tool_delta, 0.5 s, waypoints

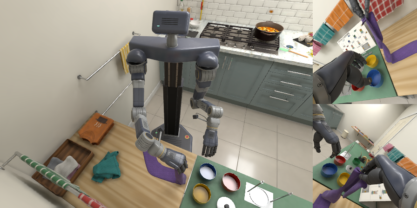R 82 791 288, 32 94 -13, 87 -35 -35, 0, tips 20 38 125, 21 54 127, 5 48 126, -13 47 122, -27 49 110. L 234 896 417, -6 98 -17, 27 18 95, 47, tips 15 -16 125, 21 -78 125, 4 -78 125, -13 -78 122, -28 -80 109. Base. Camera 1899, -4 75 66, 100 6 0

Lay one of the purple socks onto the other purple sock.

R540317552508490531500t498525489i499484494m500493496r500500500l500500500 L500500500500500500499t500501500i500500500m500500500r500501499l499501500 B500500500
